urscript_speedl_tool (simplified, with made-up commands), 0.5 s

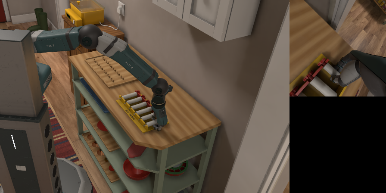R 104 944 1096, -30 80 51, 43 59 -68, 18, tips 15 29 124, 21 63 126, 4 63 126. Base. Camera 976, 3 59 81, 100 -6 0

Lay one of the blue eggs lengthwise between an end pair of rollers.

speedl(in_tool([0.011, -0.078, -0.099, -0.03, -0.01, -0.06]), a=5)
rq_move(22)
set_thumb([0.000, -0.076, 0.001])
set_index([0.000, 0.082, -0.001])
set_middle([0.000, 0.074, 0.001])
set_base([0.000, 0.000, 0.000])
